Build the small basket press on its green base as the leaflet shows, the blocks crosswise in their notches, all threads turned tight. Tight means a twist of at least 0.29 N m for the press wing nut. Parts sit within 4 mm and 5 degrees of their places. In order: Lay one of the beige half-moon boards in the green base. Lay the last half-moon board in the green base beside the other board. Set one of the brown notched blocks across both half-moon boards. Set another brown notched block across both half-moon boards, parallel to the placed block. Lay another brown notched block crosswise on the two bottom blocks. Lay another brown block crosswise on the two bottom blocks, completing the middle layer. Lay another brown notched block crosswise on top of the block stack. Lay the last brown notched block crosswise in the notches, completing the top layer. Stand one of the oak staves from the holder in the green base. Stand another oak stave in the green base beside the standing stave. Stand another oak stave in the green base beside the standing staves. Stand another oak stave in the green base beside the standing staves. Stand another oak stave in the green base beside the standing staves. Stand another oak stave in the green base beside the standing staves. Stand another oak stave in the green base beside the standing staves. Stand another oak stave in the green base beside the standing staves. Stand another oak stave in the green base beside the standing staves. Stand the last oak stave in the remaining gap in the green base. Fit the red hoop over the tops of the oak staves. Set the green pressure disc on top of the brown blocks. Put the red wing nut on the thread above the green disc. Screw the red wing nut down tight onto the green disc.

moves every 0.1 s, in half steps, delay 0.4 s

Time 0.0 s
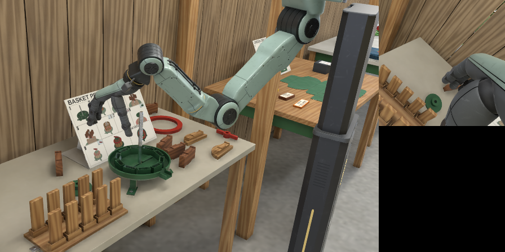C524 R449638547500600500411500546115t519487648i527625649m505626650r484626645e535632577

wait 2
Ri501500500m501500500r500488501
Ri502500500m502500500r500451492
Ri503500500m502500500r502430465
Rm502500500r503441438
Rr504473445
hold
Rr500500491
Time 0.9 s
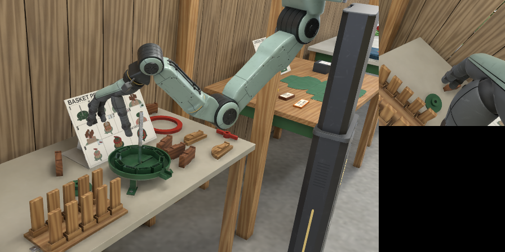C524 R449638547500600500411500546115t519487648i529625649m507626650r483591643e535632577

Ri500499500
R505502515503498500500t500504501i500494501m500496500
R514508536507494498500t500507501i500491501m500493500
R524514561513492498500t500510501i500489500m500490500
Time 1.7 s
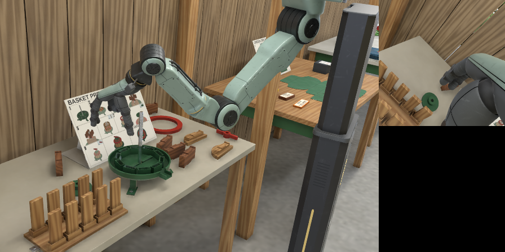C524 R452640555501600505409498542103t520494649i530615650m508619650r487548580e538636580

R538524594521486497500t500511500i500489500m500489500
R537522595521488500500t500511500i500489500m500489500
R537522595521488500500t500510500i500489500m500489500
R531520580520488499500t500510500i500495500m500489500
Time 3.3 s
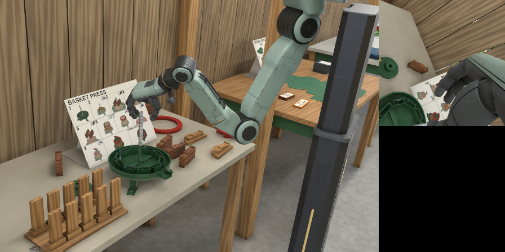C524 R471651604498593537402490519042t519526648i531587650m508587650r487548580e560657604

R551540594490512502500
R548540594490512502500
R545542595492510503500
R545542595492508503500
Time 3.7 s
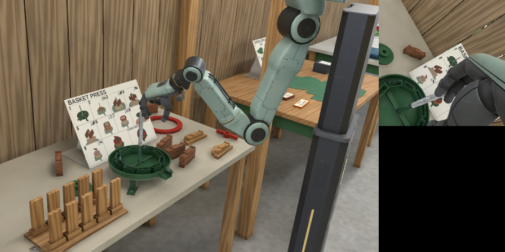C524 R482659621499596526405491530042t520525648i531587650m508587650r487548580e572662614

R544542593493508502500
R541540591495508503500
R539540586495508503500
R537540585495508503500
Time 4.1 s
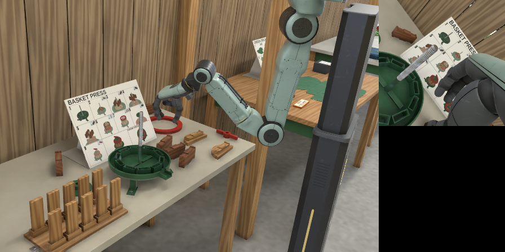C524 R493669642499598518408492538042t520525648i531587650m508587650r487548580e589666621

R538540588495508503500
R538542588495510503500
R538542588495510503500
R536542590493510502500
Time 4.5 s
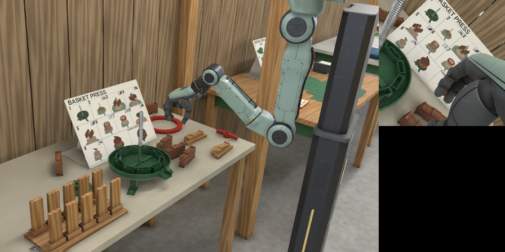C524 R502677662498599512410493543042t520525648i531587650m508587650r487548580e601666620

R538544591492510503500
R538544594493510505500
R540546595493510505500
R541548596492512503500
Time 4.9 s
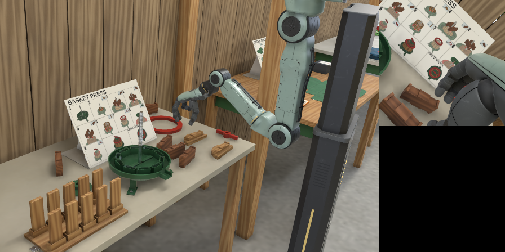C524 R510687681496600506414493550042t520525648i531587650m508587650r487548580e603666617

R541548596490512505500
R540548595492512506500
R539546592492512506500
R532536576493510505500
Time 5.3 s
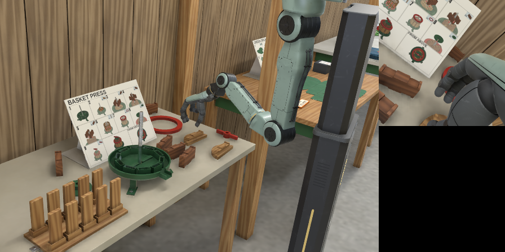C524 R519697702492600499418494557042t520525648i531587650m508587650r487548580e599666620

R522526551496506502500
R510514525500504500500
hold
R500500500
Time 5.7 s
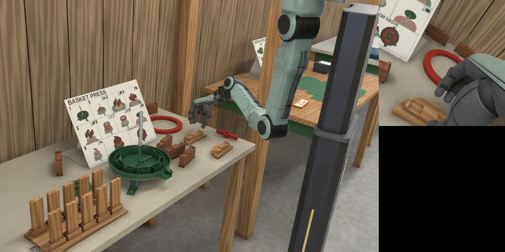C524 R528707722486599492423495564042t520525648i531587650m508587650r487548580e594665631

hold
Rt500501500i500498500m500499500
R493504502500498500500t500504500i500495500m500495500
R487508502i500494500
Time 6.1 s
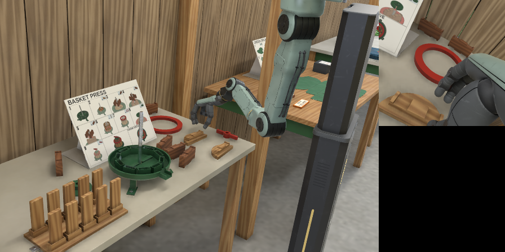C524 R530710727485598491425495566042t520525648i531587650m508587650r487548580e593665635

R486514504500498500500t500504500i500494500m500495500
R490522505t500503500i500494500m500495500
R495526503t500503500i500494500m500495500
R499530502t500503500i500494500m500495500
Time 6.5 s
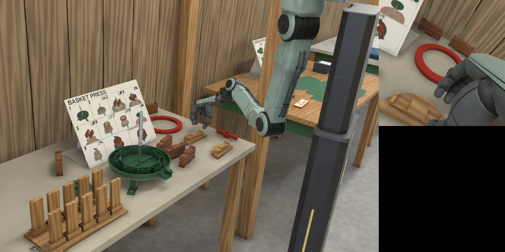C524 R529711727485599491424495565037t520528648i531584650m508584650r487548580e593665636

R500530500t500503500i500494500m500495500
R500528500t500504500i500494500m500495500
R500524500t500504500i499494500m500495500
R500518500t499504500i499499500m500495500
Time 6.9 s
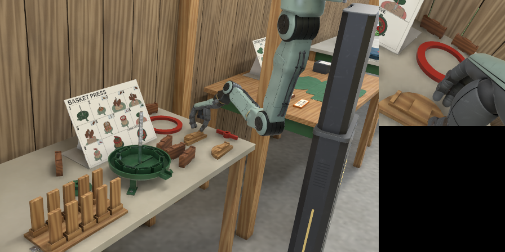C524 R527717728486598491424495565025t520532648i531575650m508577650r487548580e592665637

R501514498t499499500m500495500
Rt499504499i499494498m500498499
Rt500507499i499492498m500498498r500500498
Rr500500497
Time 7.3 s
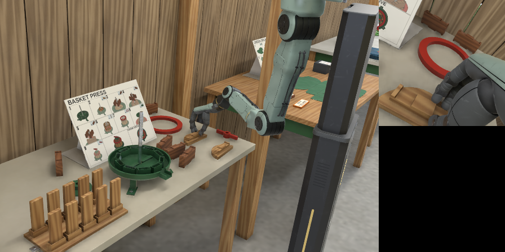C524 R527720728485598491424494565019t520534649i531572651m508572650r487548580e592664637

Rr500500497
hold
hold
R499502502
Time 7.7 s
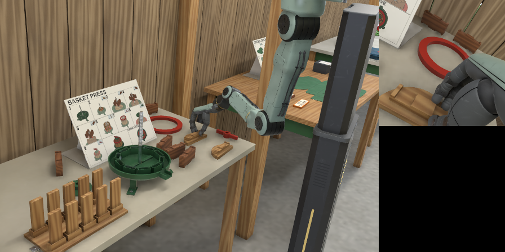C524 R527721728485598491424495565019t520533649i531571651m508571650r487548579e592664637

hold
Rt499507498r500501499
hold
R500500500
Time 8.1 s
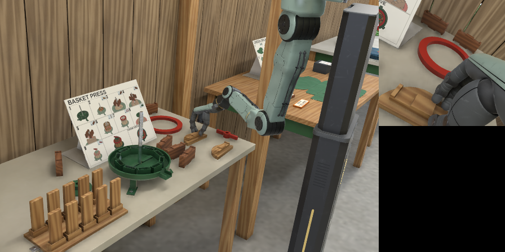C524 R527720728485598491424495565018t521534649i531572651m508571649r487548577e592664637

hold
hold
Rm500499500
hold
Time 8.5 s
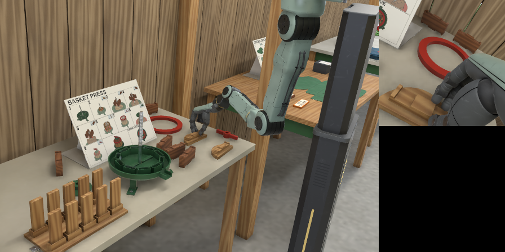C524 R527720728485599491424495565017t520535648i531570651m508570649r487549576e592664638

Rt500502500i500497499
Rt500501500i500499500m500501500
Rt500499500i500501500
Rm500502500
Rt500498500i500501500m500502500
Rt500497500i500502500m500502500
Rt500493500i500505500m500505500
Rt500487501i499512499m500510501r500499502
Rt499480501i500516499m500513501r500499503
Rt499483501i500512500m500510501
